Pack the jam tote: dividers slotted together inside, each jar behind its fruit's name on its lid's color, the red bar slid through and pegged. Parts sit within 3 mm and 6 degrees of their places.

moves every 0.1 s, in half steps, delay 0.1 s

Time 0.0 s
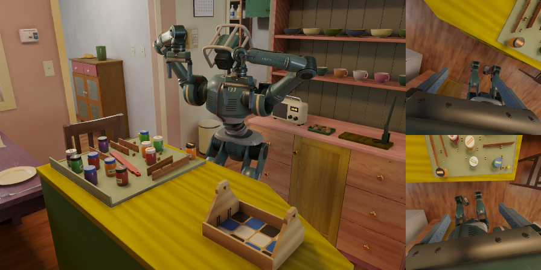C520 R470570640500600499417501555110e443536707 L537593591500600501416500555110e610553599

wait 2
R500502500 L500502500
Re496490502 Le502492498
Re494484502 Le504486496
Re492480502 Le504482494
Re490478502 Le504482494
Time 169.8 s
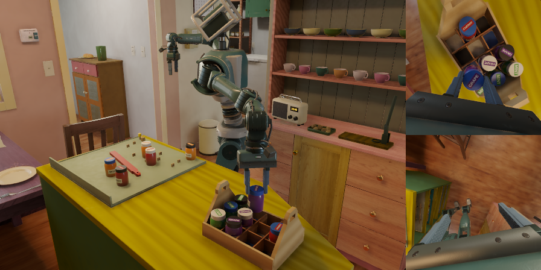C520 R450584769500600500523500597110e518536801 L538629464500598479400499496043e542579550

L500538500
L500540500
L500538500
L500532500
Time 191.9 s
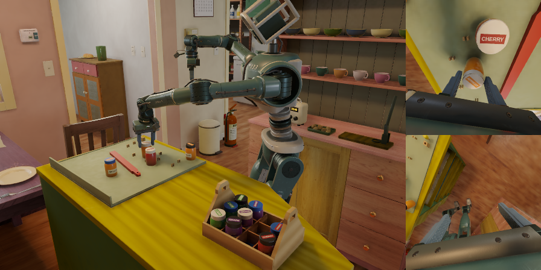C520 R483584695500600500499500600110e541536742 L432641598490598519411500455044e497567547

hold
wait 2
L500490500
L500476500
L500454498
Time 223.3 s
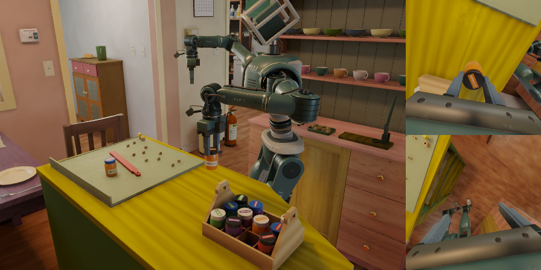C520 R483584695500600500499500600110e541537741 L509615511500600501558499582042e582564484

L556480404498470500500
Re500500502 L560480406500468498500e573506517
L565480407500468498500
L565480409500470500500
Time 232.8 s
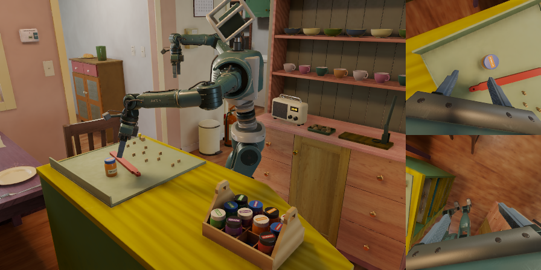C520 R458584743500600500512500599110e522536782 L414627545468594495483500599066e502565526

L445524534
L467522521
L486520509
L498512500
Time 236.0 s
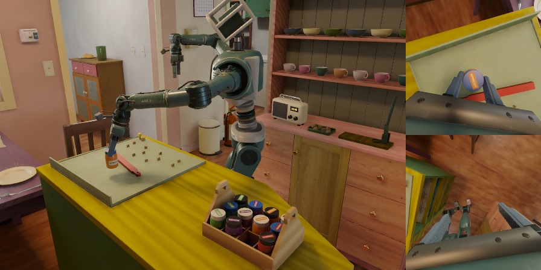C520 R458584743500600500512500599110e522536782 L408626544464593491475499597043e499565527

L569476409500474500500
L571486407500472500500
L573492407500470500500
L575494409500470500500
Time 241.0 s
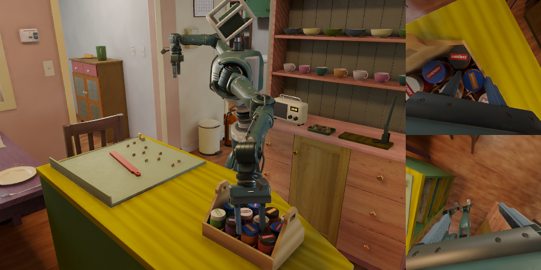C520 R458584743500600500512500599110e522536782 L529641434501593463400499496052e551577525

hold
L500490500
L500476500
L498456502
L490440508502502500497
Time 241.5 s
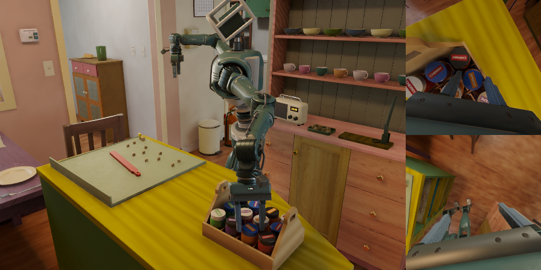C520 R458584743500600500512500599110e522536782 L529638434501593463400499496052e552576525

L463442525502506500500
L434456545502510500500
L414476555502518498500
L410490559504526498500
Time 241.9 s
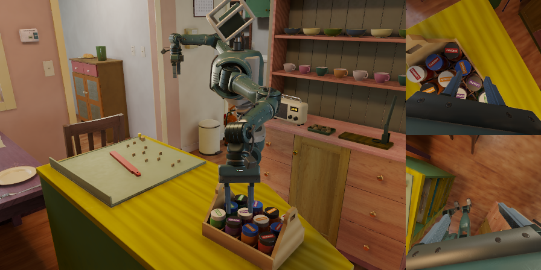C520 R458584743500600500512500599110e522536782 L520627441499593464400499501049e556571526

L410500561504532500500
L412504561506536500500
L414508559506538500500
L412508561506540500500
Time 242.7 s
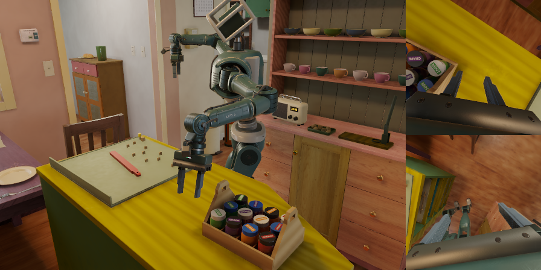C520 R458584743500600500512500599110e522536782 L482629469485596476415500553049e552570525

L420508567504538496500
L423508569504538496500
L425510573504538496500
L427510573504536496500
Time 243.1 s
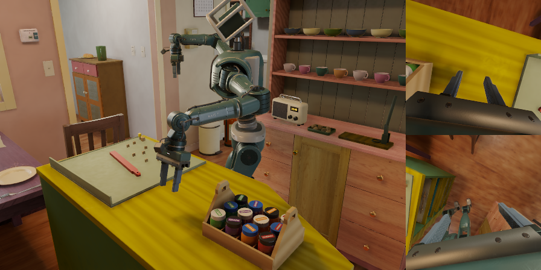C520 R458584743500600500512500599110e522536782 L468631481482597482430500572049e546569523

L429508575504536496500
L429508577504538496500
L431510577504538496500
L433510579504538494500
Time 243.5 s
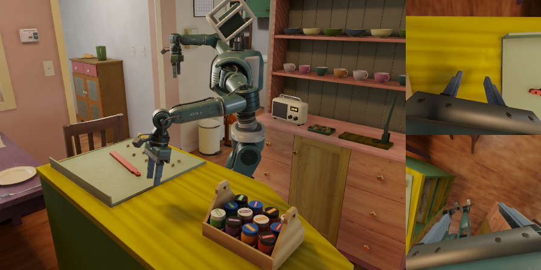C520 R458584743500600500512500599110e522536782 L451633499481598491455500589049e534567521

L435510581502538494500
L437508582502538496500
L439508582502536496500
L439510582502538494500
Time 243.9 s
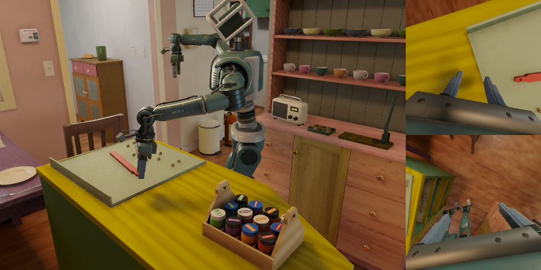C520 R458584743500600500512500599110e522536782 L438635516483599497480500598049e521565521

L441510584502538494500
L443508584500536494500
L445508586500536494500
Re500502500 L445508586500538494500e425490525
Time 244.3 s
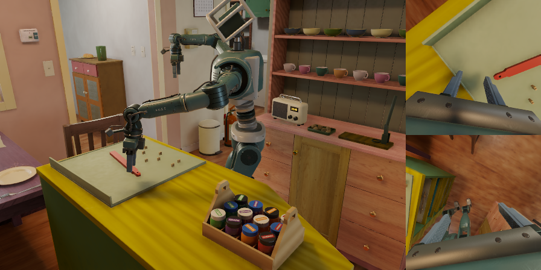C520 R458584743500600500512500599110e522536782 L428636531487599500504500600049e510565523

L447508588500538496500
L447506588500538496500
L453508592500538494500
L453508590498536494500
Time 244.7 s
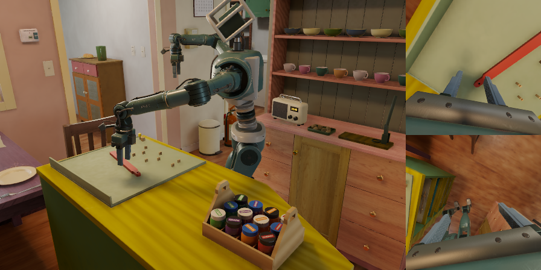C520 R458584743500600500512500599110e522537782 L417638549491600503531500595049e494563529

L453506592498538496500
L455506592498538496500e430500555
L457506592498538496500e432500559
L457506592498536496500e434500565
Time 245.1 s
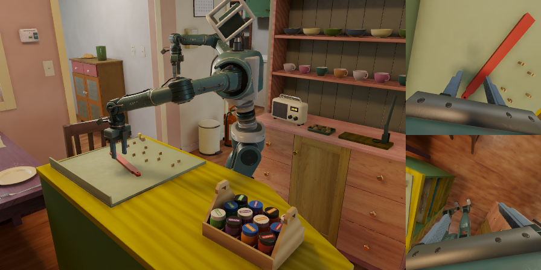C520 R458584743500600500512500599110e522536782 L408639568496600503556500583049e479564539

L458508594496536496500
L458510596496536496500
L458512598498530496500
L458512594498522498500
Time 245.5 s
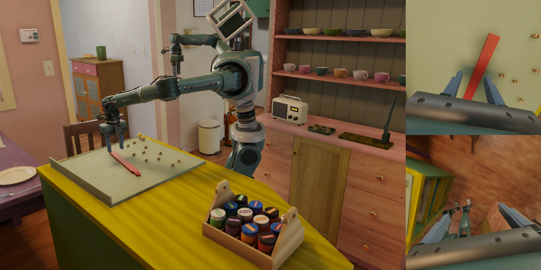C520 R458584743500600500512500599110e522536782 L397641590500600501577500564049e462566559

L463518583498514500500
L470520565500508500500
L481522539500504500500
L491520516
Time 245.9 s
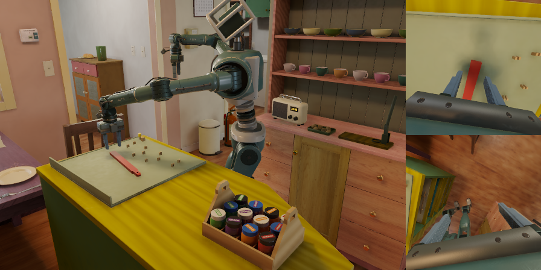C520 R458584743500600500512500599110e522536782 L391645604501600500581499558049e457569571

L496512504
hold
L500502500
hold
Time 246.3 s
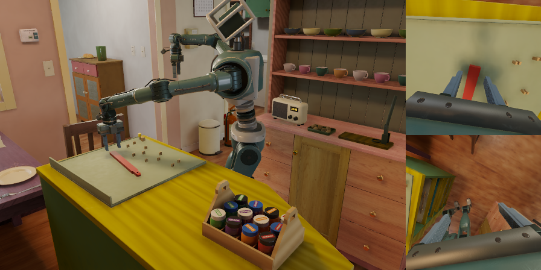C520 R458584743500600500512500599110e522536782 L391647605500600500581500558049e456571574

hold
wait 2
L500506500
L500514500502500502500e498500500
L500526502
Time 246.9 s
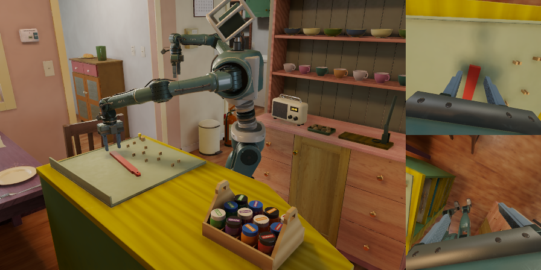C520 R458584743500600500512500599110e522537782 L391648605500600500581500558049e456571574

L500530500500500500491
L500528500
L500520500
L500510500
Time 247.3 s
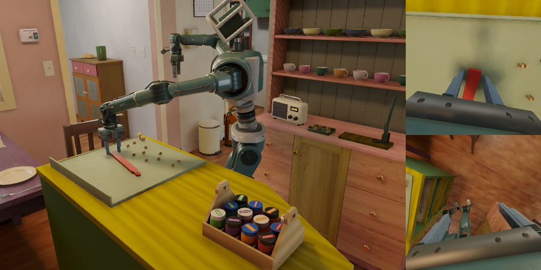C520 R458584743500600500512500599110e522537782 L391653605500600500581500558040e455574576

L500504500
hold
L500500500500500500476
hold
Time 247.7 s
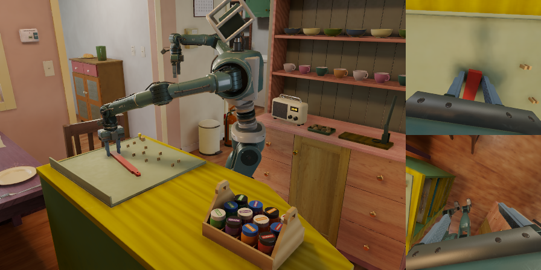C520 R458584743500600500512500599110e522537782 L390654605500600500581500558040e455575576

L500500500
hold
hold
hold
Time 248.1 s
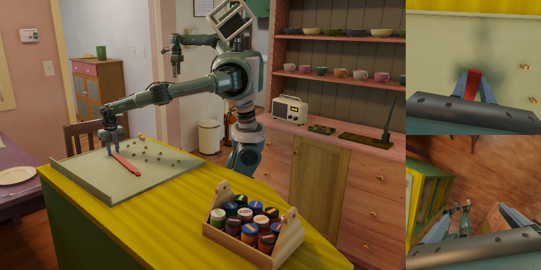C520 R458584743500600500512500599110e522537782 L390654605500600500581500558027e455575576

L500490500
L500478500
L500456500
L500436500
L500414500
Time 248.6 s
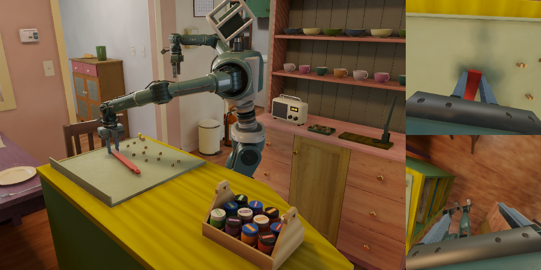C520 R458584743500600500512500599110e522537782 L391650605500600500581500558027e456572575

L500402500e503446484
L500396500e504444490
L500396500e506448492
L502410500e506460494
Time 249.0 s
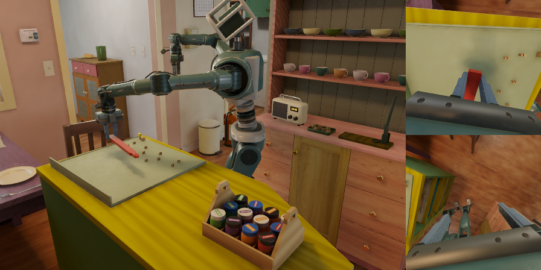C520 R458584743500600500512500599110e522537782 L390628605500600500581500558027e457560571

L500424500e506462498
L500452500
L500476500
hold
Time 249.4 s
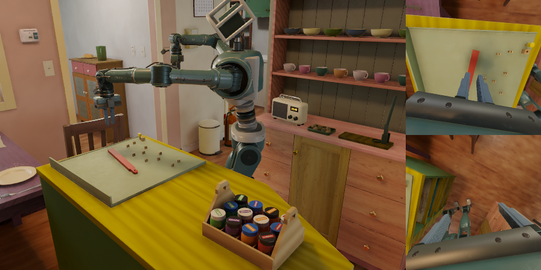C520 R458584743500600500512500599110e522537782 L391615605500600500581500558016e457554570

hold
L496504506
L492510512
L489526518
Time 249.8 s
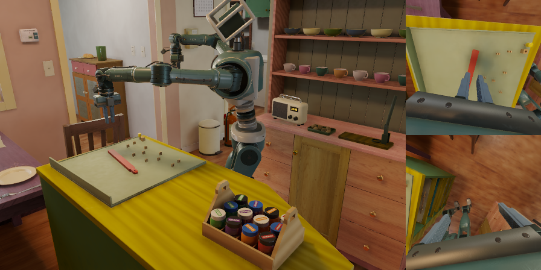C520 R458584743500600500512500599110e522536782 L390614605500600500581500558016e457554571

L485544521500500500534
L487566521
L489582516
L492590510
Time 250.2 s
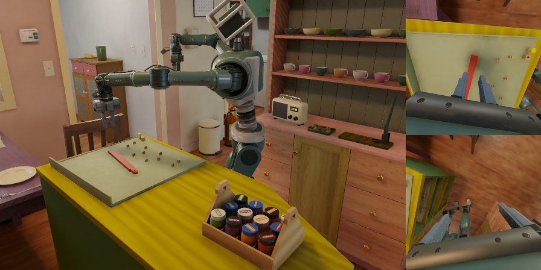C520 R458584743500600500512500599110e522536782 L388623609500600500581500558029e455559576

L496588506
L498576502e497532518
L498562500e499528516
L500540500e500520508
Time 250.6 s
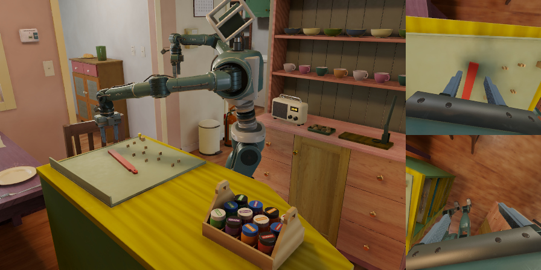C520 R458584743500600500512500599110e522536782 L387641611500600500581500558050e453569581

L500526500
L500510500
L500504502
hold
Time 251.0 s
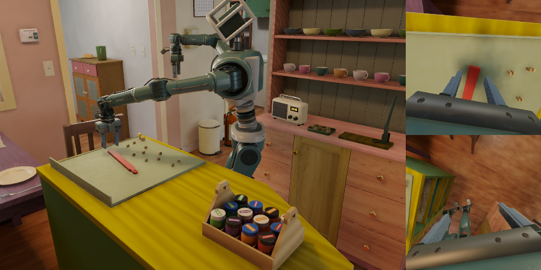C520 R458584743500600500512500599110e522536782 L387647611500600500581500558050e453572583

L500500500
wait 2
L500508498
L500516498
L500526498500502500500
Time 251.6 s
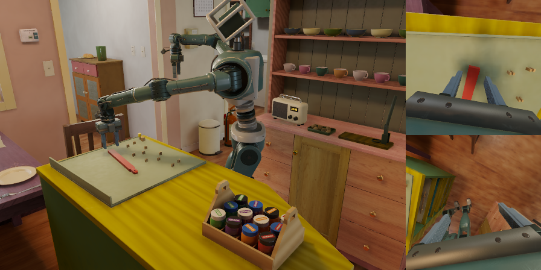C520 R458584743500600500512500599110e522536782 L387647611500600500581500558050e453572583

L500530500500502500490
L500528500
L500522500
hold
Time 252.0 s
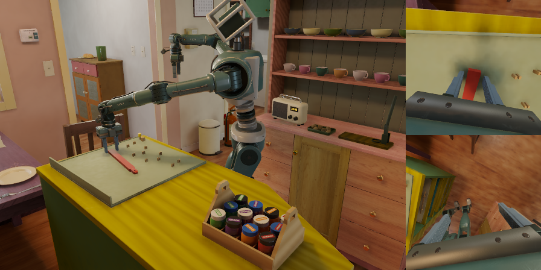C520 R458584743500600500512500599110e522536782 L387653611500600500582500557040e454576585

L500504500
hold
L500500500500500500476
hold
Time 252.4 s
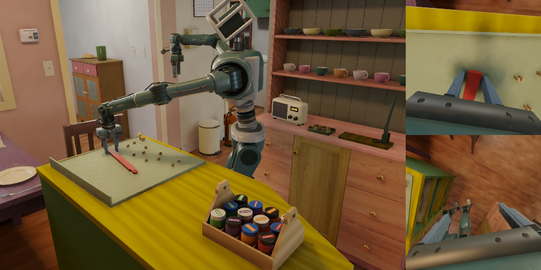C520 R458584743500600500512500599110e522536782 L386654611500600500582500557038e454577585

hold
hold
hold
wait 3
L500490500
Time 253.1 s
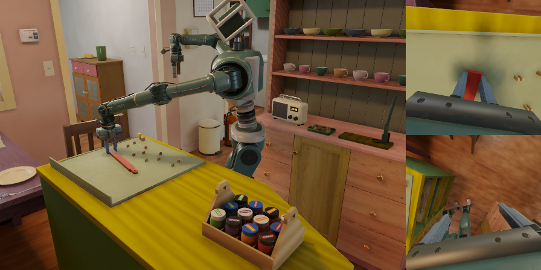C520 R458584743500600500512500599110e522536782 L386654611500600500582500557027e454577585

L500478500
L500464500
L500458500
L500462500
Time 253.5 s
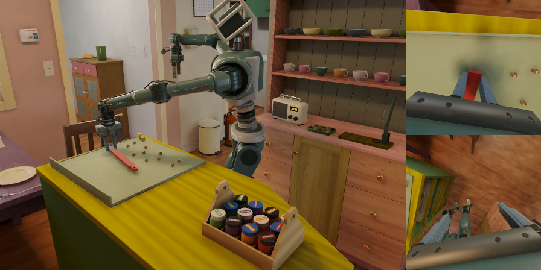C520 R458584743500600500512500599110e522536782 L386649611500600500582500557027e454574583

L500472500
L500484500
hold
hold
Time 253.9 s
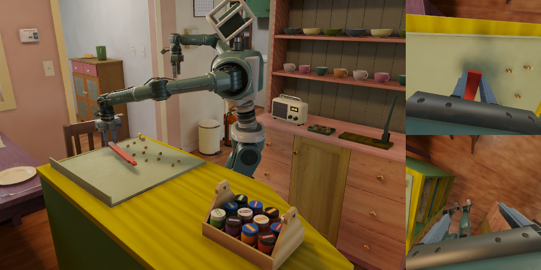C520 R458584743500600500512500599110e522536782 L386644611500600500582500557027e454571582

hold
L500490500
L500478500
L500464500e500474494
L500454500
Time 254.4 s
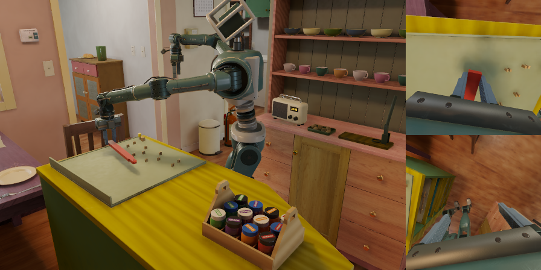C520 R458584743500600500512500599110e522537782 L387640611500600501582500557027e454569581

L500448500
L500448500
L500448498
L500448500
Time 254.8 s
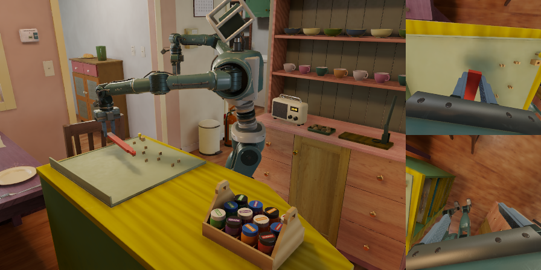C520 R458584743500600500512500599110e522537782 L386631611500600500582500558027e454564579

L500448500
L500450500
L502450500
L502452500e504468500
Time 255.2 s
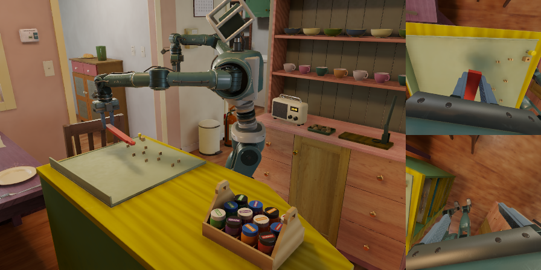C520 R458584743500600500512500599110e522537782 L387619610500600500582500557027e454558578

L500458500e504472502
L500470500
L500486500
hold
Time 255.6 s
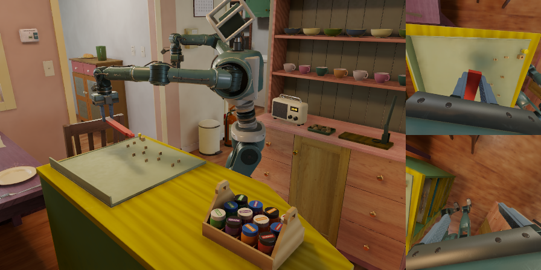C520 R458584743500600500512500599110e522537782 L387613610500600500582500557027e455554578

hold
hold
B495504504
B485510512
L502498498 B474517521
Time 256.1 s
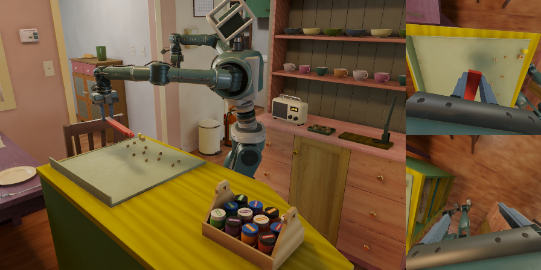C520 R458585743500600500512500599110e522537781 L387613610500600500582500558027e455554578

B464523529
B456528534
B451531539
B449532541
